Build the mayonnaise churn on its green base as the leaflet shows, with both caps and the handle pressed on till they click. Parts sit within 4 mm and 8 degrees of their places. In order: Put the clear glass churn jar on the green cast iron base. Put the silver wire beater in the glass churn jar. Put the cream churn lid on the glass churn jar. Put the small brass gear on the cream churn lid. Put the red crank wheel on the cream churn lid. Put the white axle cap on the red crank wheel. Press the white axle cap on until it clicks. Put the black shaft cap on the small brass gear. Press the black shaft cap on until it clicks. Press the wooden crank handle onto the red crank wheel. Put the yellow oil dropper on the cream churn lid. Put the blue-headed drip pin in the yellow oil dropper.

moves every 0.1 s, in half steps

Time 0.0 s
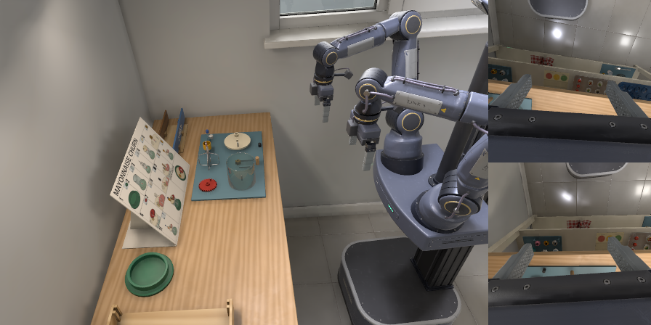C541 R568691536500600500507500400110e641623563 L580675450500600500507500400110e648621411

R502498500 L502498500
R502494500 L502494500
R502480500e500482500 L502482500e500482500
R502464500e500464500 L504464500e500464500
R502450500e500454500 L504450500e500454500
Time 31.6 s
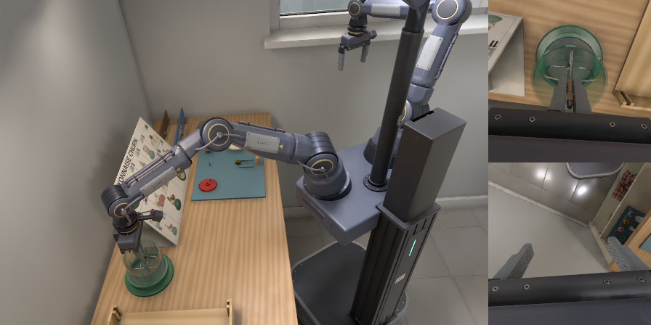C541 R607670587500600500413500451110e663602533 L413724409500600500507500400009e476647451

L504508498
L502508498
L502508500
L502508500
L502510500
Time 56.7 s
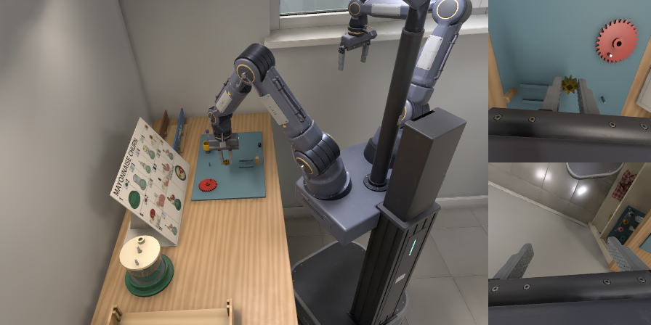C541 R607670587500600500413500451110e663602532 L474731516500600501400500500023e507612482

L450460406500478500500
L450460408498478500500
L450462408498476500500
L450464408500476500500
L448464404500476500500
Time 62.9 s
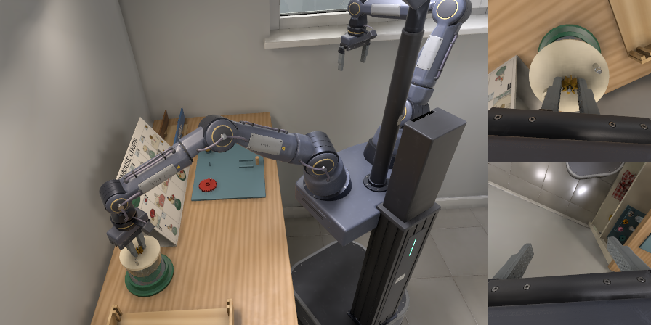C541 R607670587500600500413500451110e663602533 L413719409500600500442500419023e479643447

L504498500500500500500
L502498500
L502496500
L504478498
L504454500500500500540
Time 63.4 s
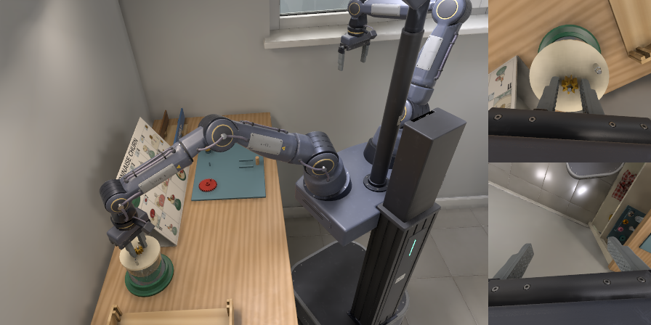C541 R607670587500600500413500451110e663602533 L413718409500600500442500419031e480642447

L506426506500500500540
L509406516500498500540
L519404537500498500540
L530416561500498500540
L541444584500496500540
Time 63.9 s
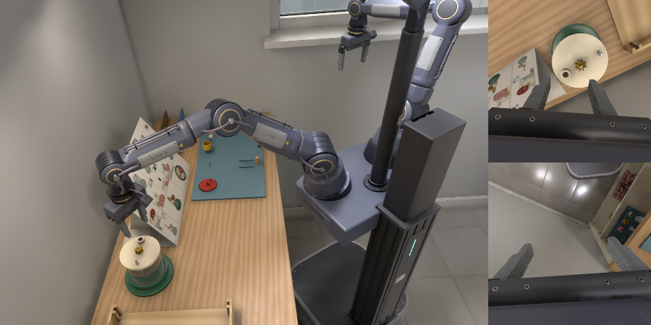C541 R607670587500600500413500451110e663602533 L416698416500600500443500418062e486631451

L546466598
L548488604
L546502604500498498500
L548514604502496498500
L548520602
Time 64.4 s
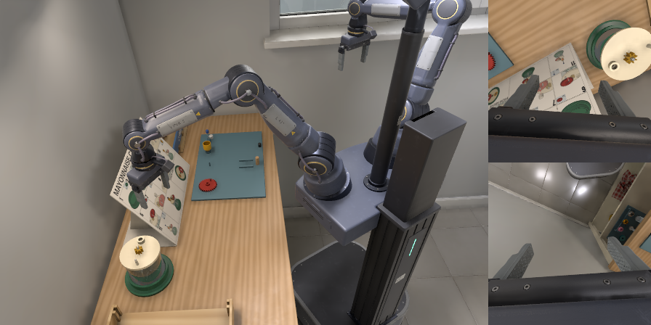C541 R607670587500600500413500451110e663602533 L426694440500600500444500417088e500615461

L546528600500498500500
L544532598500498500500
L546538598500496500500
L544540596
L544544594500498500500
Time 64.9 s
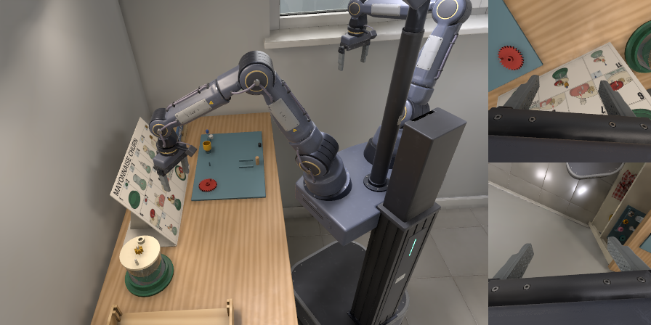C541 R607670587500600500413500451110e663602533 L438704468500600500447499415088e508609465

L542550594502498500500
L540554590502496500500
L540558588
L539560584500498500500e488514552
L539566584500498500500
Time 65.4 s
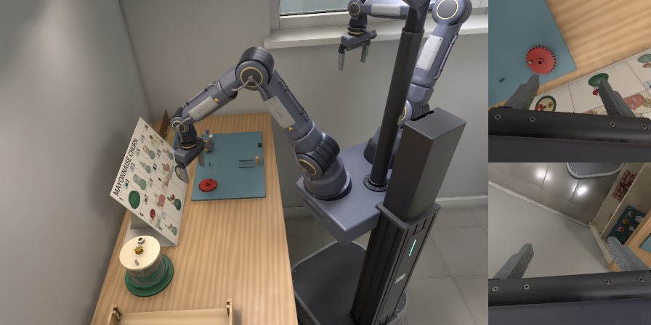C541 R607670587500600500413500451110e663602533 L448718491500600500449500414088e507610474

L535570573
L528570559502496500500
L520564539
L511552522500498500500
L506532508500498500500
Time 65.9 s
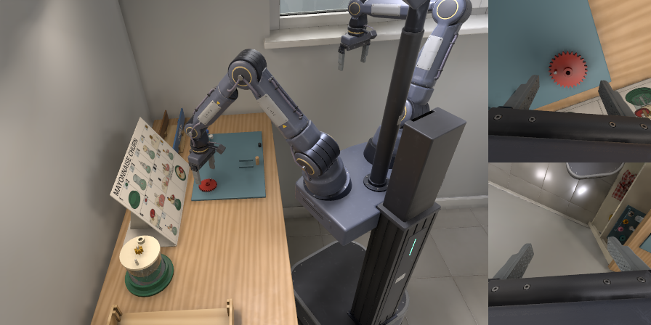C541 R607670587500600500413500451110e663602532 L454734504500600500451500413088e502617486

L502512502
hold
hold
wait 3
L500500498
hold
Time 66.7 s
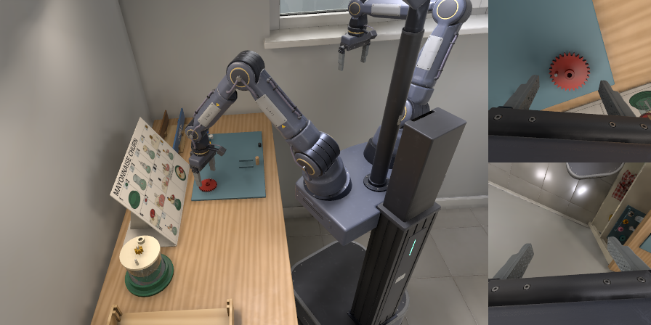C541 R607670587500600500413500451110e663602532 L454737505500600500452500412088e501618487

hold
hold
L502514500
L502530500
L502544500
L502542498
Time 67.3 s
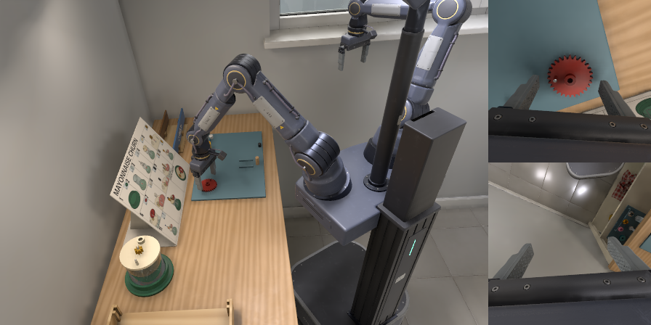C541 R607670587500600500413500451110e663602532 L454744505500600500452500412088e498621489

L502534498
L502522498
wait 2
L502498500
L502498500500500500474
hold
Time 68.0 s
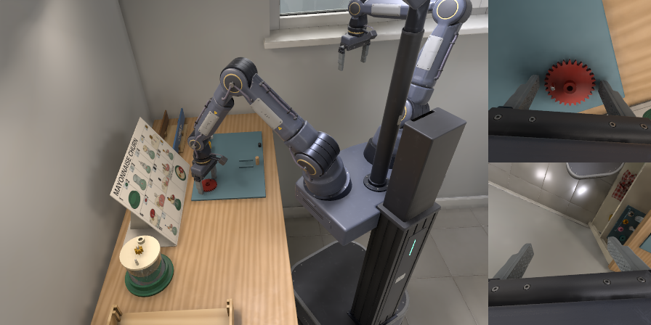C541 R607670587500600500413500451110e663602532 L455748505500600500452500412088e496624490

hold
hold
hold
hold
hold
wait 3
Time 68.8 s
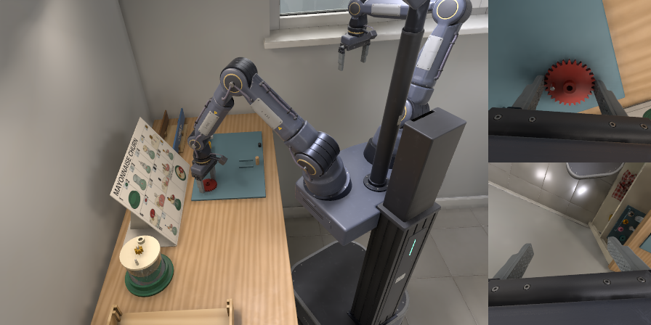C541 R607670587500600500413500451110e663602532 L455748505500600500452500412073e496624490

L500480498500488500500
L498458492500478500500
L493440476500472500500
L486434453500472500500
L477430433500472500500
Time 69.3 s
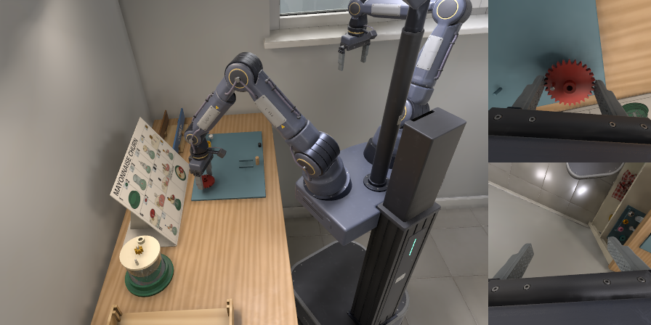C541 R607670587500600500413500451110e663602532 L453740502500600500465500406073e500619486

L471434419500472500500
L468438411500472500500
L468440409500472500500
L470446411500474500500
L468446409500472500500
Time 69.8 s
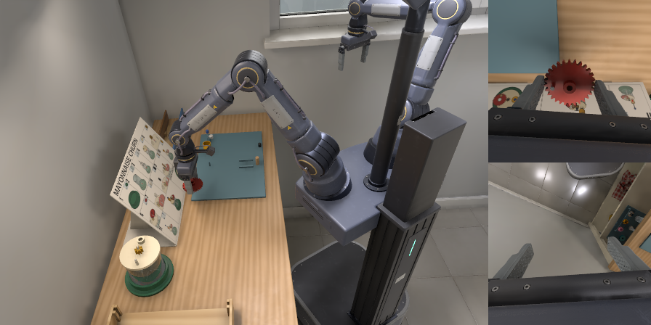C541 R607670587500600500413500451110e663602532 L445723479500600500492500400073e504613474

L466448407500472500500
L466450405500472500500
L466454405500472500500
L466456403498472500500
L466458403498472500500
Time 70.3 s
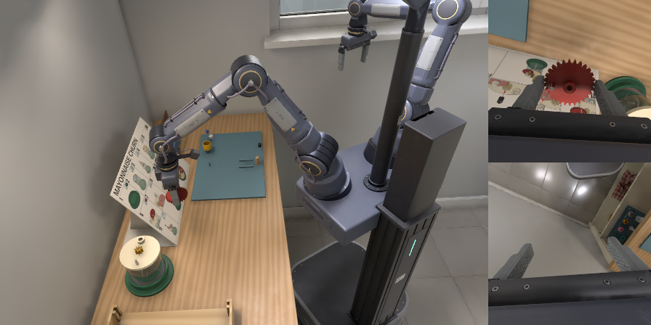C541 R607670587500600500413500451110e663602533 L436711455500600500517500401073e502613468

L466460403500472502500
L466462401500472502500
L466466401500474500500
L464470396500472500500
L464474396500472500500
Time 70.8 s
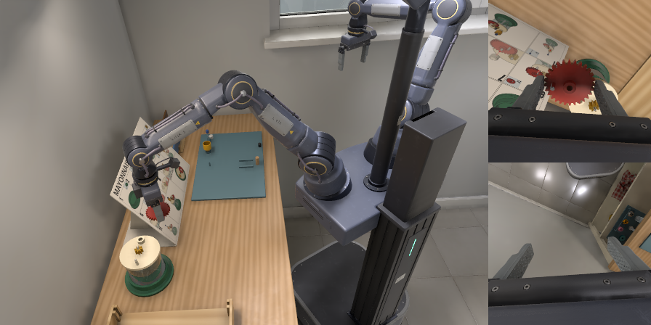C541 R607670587500600500413500451110e663602533 L426702429501600500541500409073e493621462

L464480398500472502500
L464486396500472502500
L466502399500472502500
L468516407498474500500
L475532429498474500500
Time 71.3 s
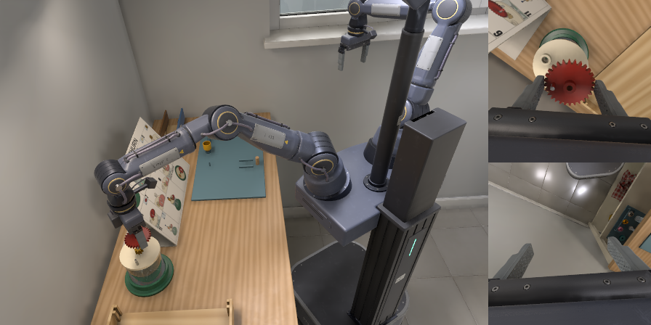C541 R607670587500600500413500451110e663602533 L417701404501600500562500421073e481639447

L484542453500474502500
L493540476500482502500
L498532488
L500520498
L502512500
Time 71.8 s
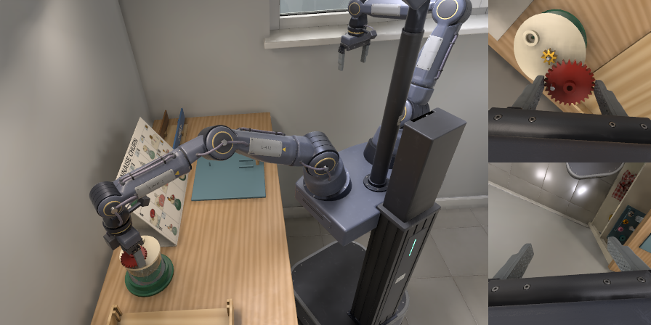C541 R607670587500600500413500451110e663602533 L414710397500600500571500430073e478647442

hold
hold
hold
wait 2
L504496500
hold
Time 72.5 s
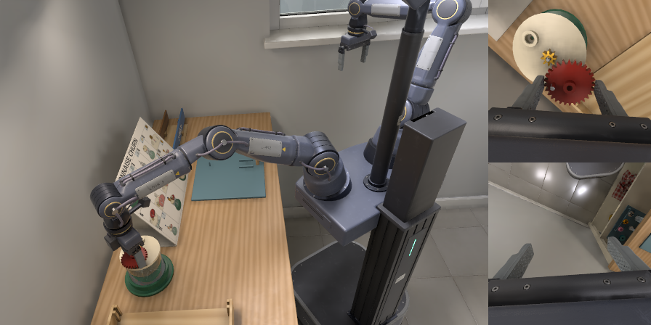C541 R607670587500600500413500451110e663602533 L414711397500600500571500430073e478647442

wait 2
L502500500500502500500
L502504502500504500500
L502506502
L502508500
L502508500
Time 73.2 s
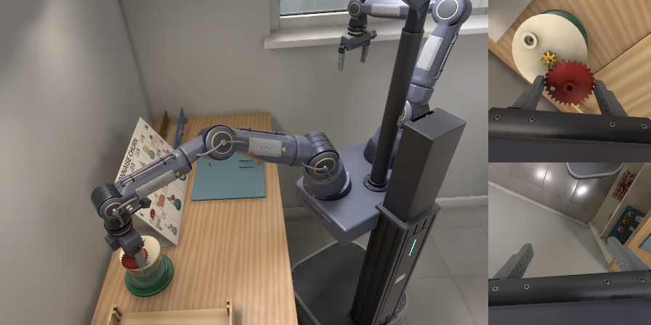C541 R607670587500600500413500451110e663602533 L414713398500600500570500428073e478648442

L502510498
L502510500
L504510500
L504508500
L504508500
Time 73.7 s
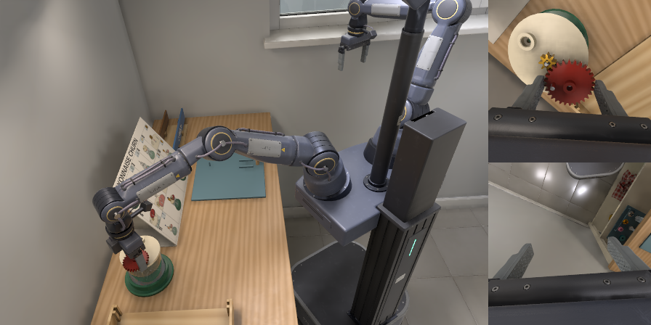C541 R607670587500600500413500451110e663602533 L414716398500600500570500428073e478648442

L502508498
L502510500
L502510500
L502508500
L502508500
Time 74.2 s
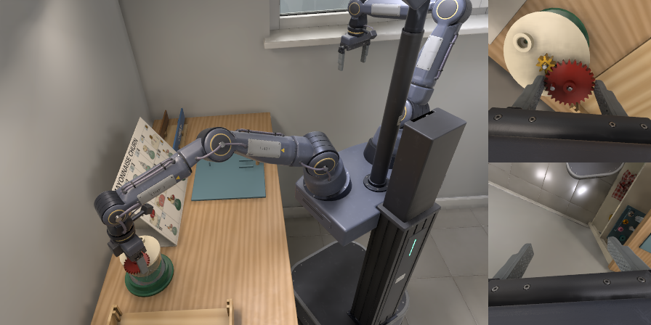C541 R607670587500600500413500451110e663602533 L414719398500600500570500428073e477650442

L504508500
L504506500
hold
hold
L502498500
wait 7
L502498500500500500510
hold
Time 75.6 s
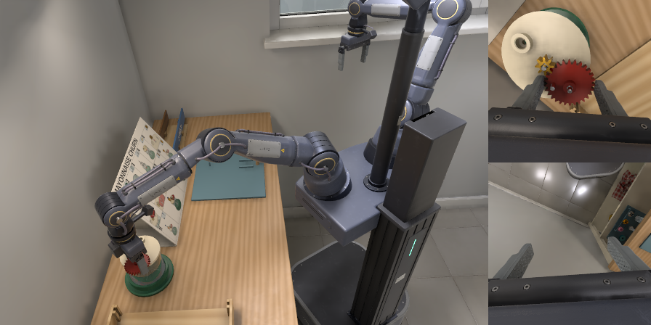C541 R607670587500600500413500451110e663602533 L414720398500600500570500428073e477650442

hold
hold
hold
hold
L504492498
L504468498
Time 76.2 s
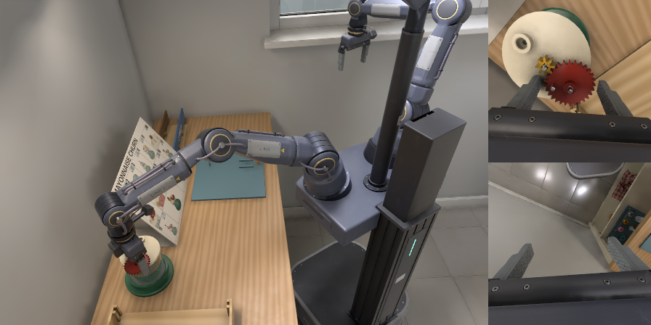C541 R607670587500600500413500451110e663602533 L414719398500600500570500428083e477650443

L504442502500504502460
L505414516500514502460
L511406536500524500460
L515414565500528500500
L522436591500530500465
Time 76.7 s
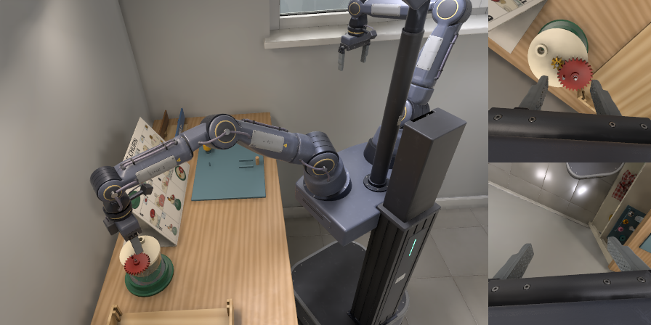C541 R607670587500600500413500451110e663602533 L415701405500600500559500420055e481639447

L526456607500530500500
L528472609500528498500
L527484611500528498500
L527490615500530500500
L527494613500530500500
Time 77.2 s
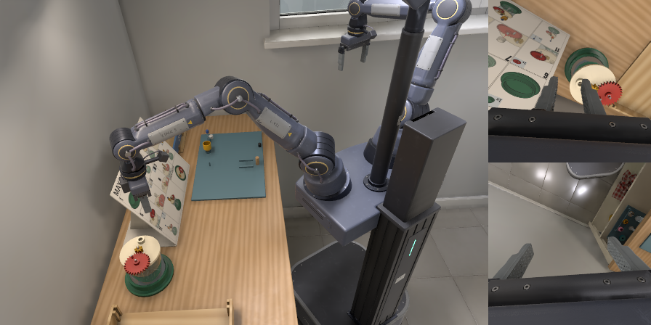C541 R607670587500600500413500451110e663602533 L421694430500600500539500408034e493621462

L527500615502530500500
L525504613502528500500
L525506615500528500500
L525508615500528500500
L527512613500530498500
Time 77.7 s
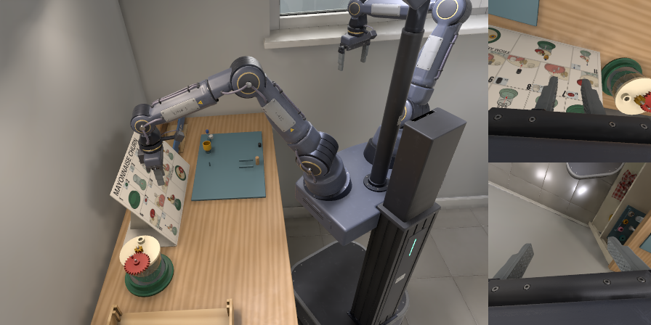C541 R607670587500600500413500451110e663602533 L427695463499600500512500401034e502613469

L527514613500530498500
L527516611500528500500
L525516613502528500500e509498536
L526518609502528500500
L525520613500530500500
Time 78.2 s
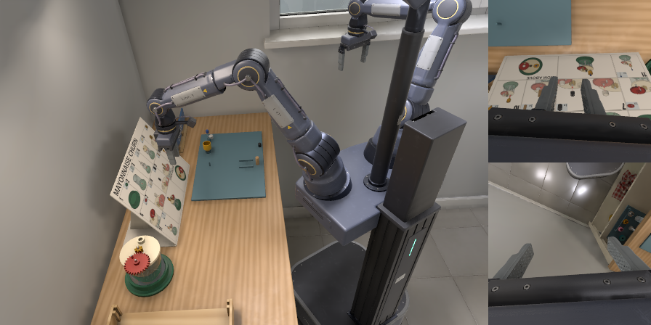C541 R607670587500600500413500451110e663602532 L434700492500600500485500401034e505612477

L525520611500528500500
L525522613500530500500
L526522607502528500500
L525524611502530500500
L525524611500528500500
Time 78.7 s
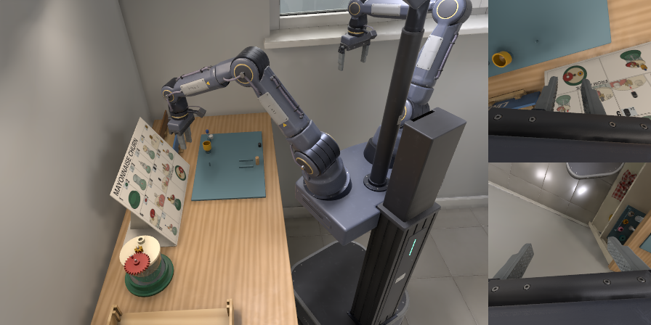C541 R607670587500600500413500451110e663602532 L440706520500600500461500408034e504616488

L525528611500530500500
L525528611502530500500
L524528609502530500500
L525530611500528502500
L524532607500528502500
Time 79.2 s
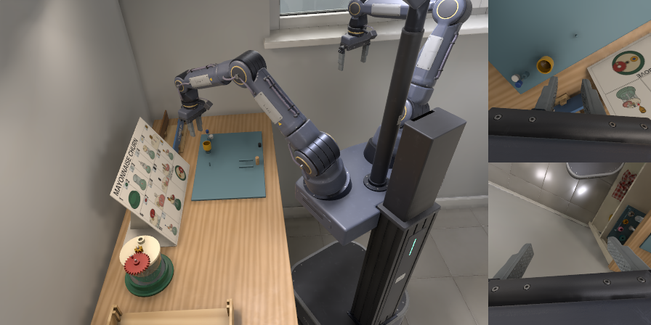C541 R607670587500600500413500451110e663602532 L446714549500600500438500421034e502626504

L526532607502528500500
L524534605502528500500
L524536603500528500500
L522536595500530500500
L519534583502530500500
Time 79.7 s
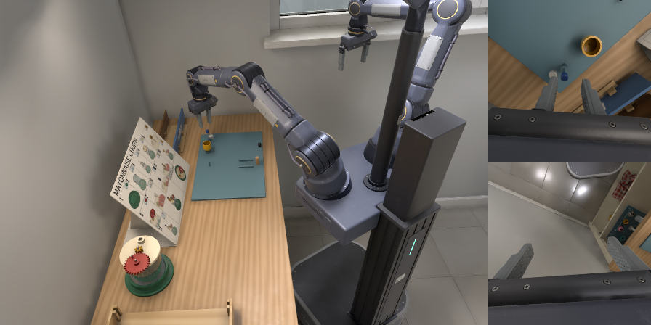C541 R608670587500600500413500451110e663602532 L452723577500600499420500440034e502643520

L514532561502528500500
L510528542502526500500
L505516520
L502504504500506502500
hold
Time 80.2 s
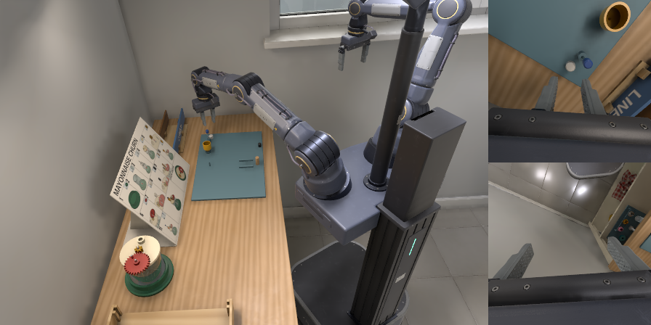C541 R608670587500600500413500451110e663602532 L453729587500600500411500455034e501655526

L502500498500500500500
L500498498
hold
L502502496
L502518496500504500500
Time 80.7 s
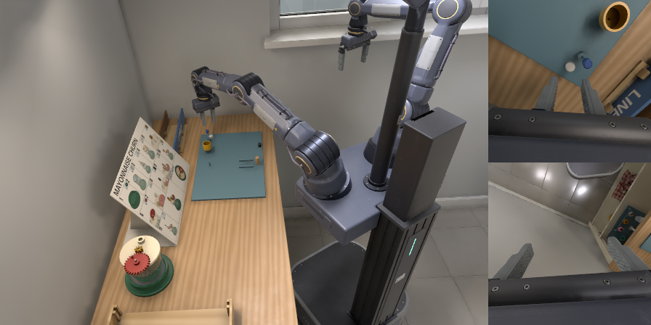C541 R608670587500600500413500451110e663602532 L453729587500600500411500455034e501655526

L500536498500506500500
L500556496502508500500
L500566496502506500500
L502562496
L500550498
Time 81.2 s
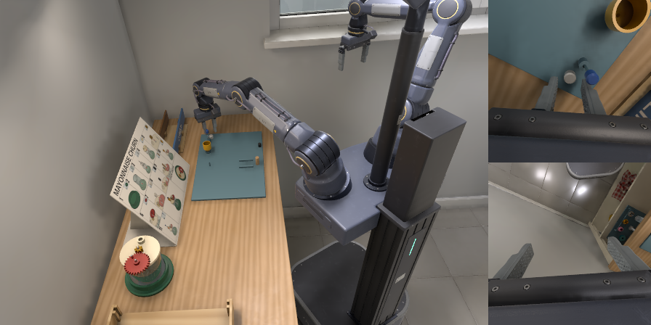C541 R607670587500600500413500451110e663602532 L453743586500600500409500459034e500660527

L500534498
L500522496
L502510498
hold
hold
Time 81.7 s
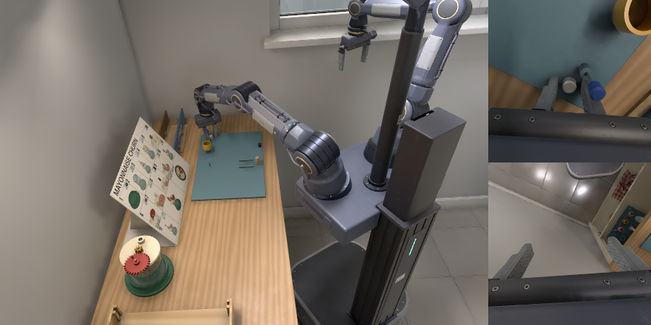C541 R608670587500600500413500451110e663602532 L453748586500600500409500459034e499664528

L502496498500500500475
hold
hold
L500498498
hold
hold
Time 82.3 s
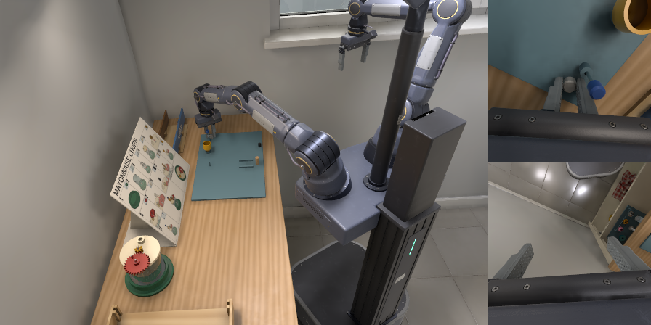C541 R608670587500600500413500451110e663602532 L453748586500600500409500459019e499664528

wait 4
L500500496
hold
L500502496
hold
hold
L502480496
L502456496
L500426498
L500412494
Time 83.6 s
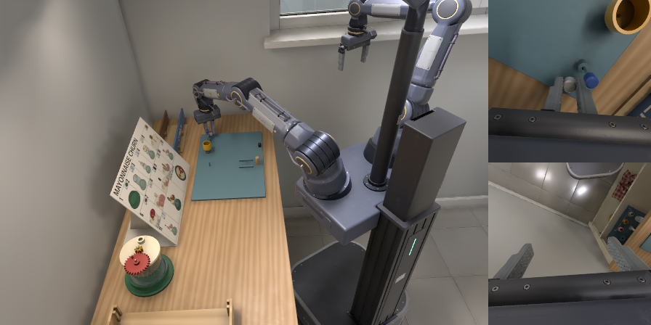C541 R607670587500600500413500451110e663602532 L453741586500600500409500459019e500659527

L495408474500496500500
L492420446500490500500
L485438417500486500500
L480454397500486500500
L477466387498486500500e501428438
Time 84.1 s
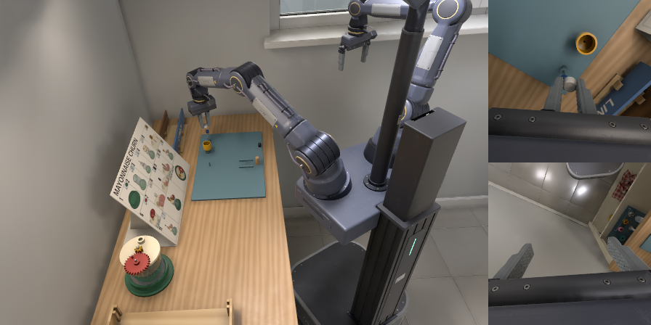C541 R608670587500600500413500451110e663602532 L450723571500600501413500452019e500638515

L477470387498488500500e502438440
L479472387500488500500e503444438
L479474385500486500500
L479476385500486500500
L477476383500486500500
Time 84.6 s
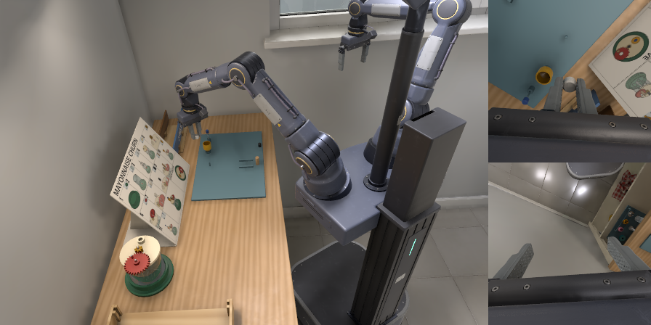C541 R608670587500600500413500451110e663602532 L445716545500600500418500442019e501624498

L479478387498488500500
L477478387498486500500
L477478385500486500500
L479478385500486500500
L479478383500486500500
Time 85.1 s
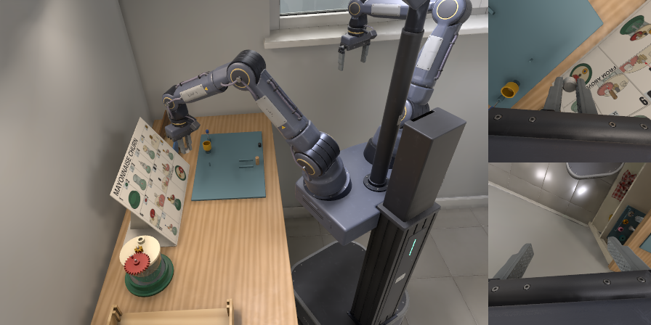C541 R607670587500600500413500451110e663602532 L438711513500600501426500432019e502616483

L479480385500486500500
L477482385500486500500
L479484387498488500500
L479484385498488500500
L477482383500486500500
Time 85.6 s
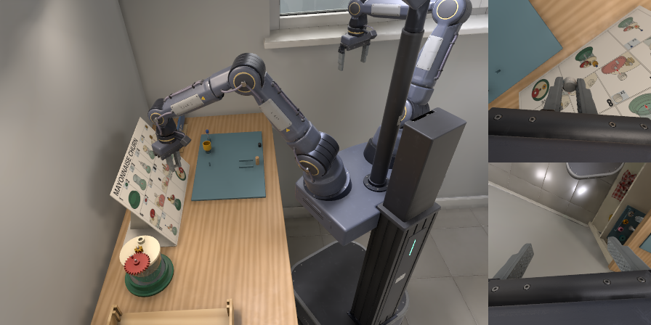C541 R607670587500600500413500451110e663602532 L432706484500600500435500424019e502614472

L477484385500486500500
L479486385500486500500
L479486385500486500500
L479486387500488500500
L479490387498488500500
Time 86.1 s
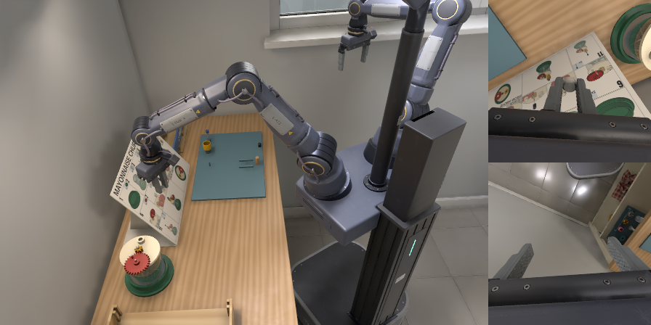C541 R607670587500600500413500451110e663602532 L426703454500600500445501417019e498617464

L479492387498486502500
L477494383500486502500
L479494383500486500500
L479498385500486500500
L479500387500486500500
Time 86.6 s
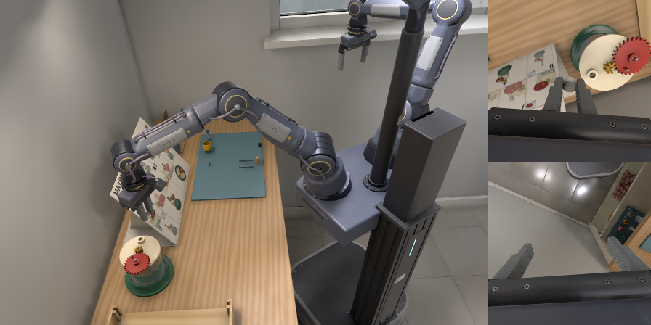C541 R607670587500600500413500451110e663602533 L419702425500600500455500411019e489626455

L481504387500488502500
L480510395500488502500
L484518411500486502500
L489526431498488500500
L494528458498492500500
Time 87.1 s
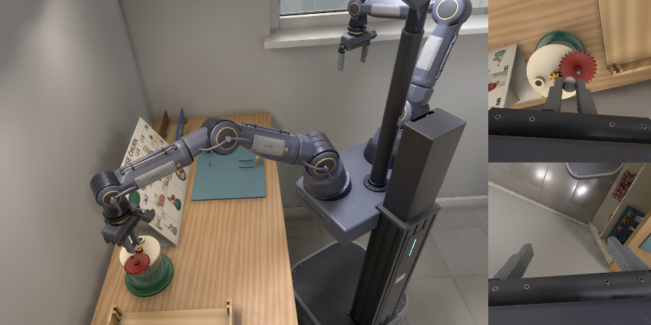C541 R607670587500600500413500451110e663602533 L414705401500600501465501406019e481643441

L497526478
L500518492
L502512498
hold
hold
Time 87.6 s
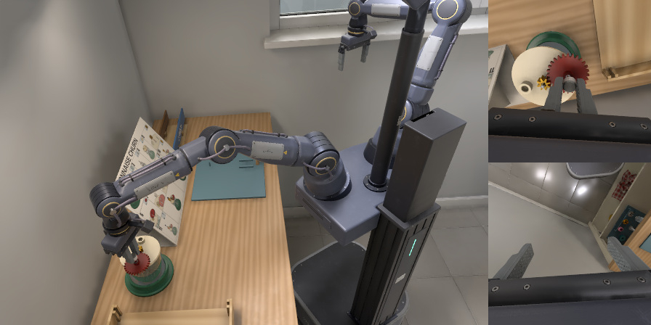C541 R607670587500600500413500451110e663602533 L414711397500600500467500406019e480646439

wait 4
L504496500
hold
hold
hold
L504500502
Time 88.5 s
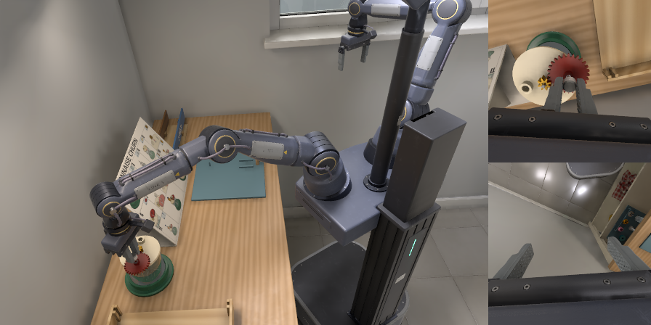C541 R607670587500600500413500451110e663602533 L414711397500600500467500406019e480646439

L504504502
L504506502
L502508500
L502508500
L502510500
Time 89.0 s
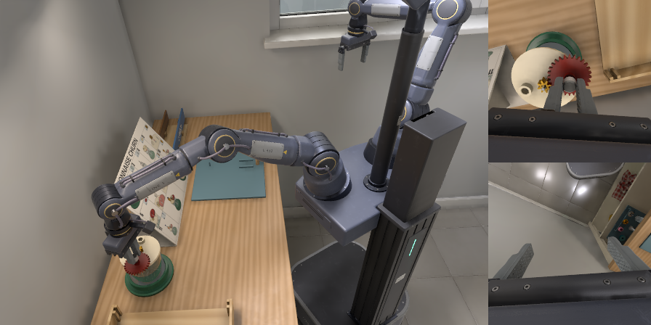C541 R607670587500600500413500451110e663602533 L414713398500600500467500406019e480646439

L504508500
L504508500
L502508500
L502510500
L502508500
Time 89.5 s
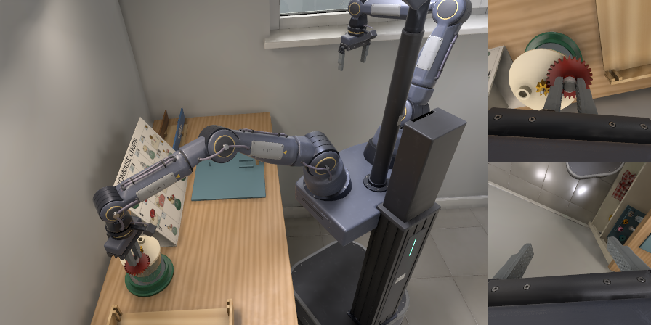C541 R607670587500600500413500451110e663602533 L414715398500600500467500406019e480646439

L502512500
L502514500502500500500
hold
hold
L502508500
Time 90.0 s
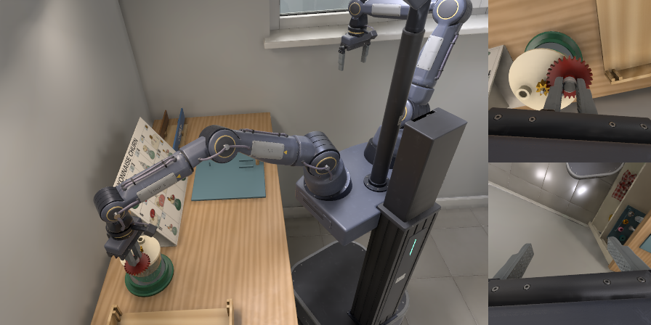C541 R608670587500600500413500451110e663602533 L414715398499600500467500406019e480647439

L502502500500500498510
L502500500500500500509
L502500500500500500500
hold
hold
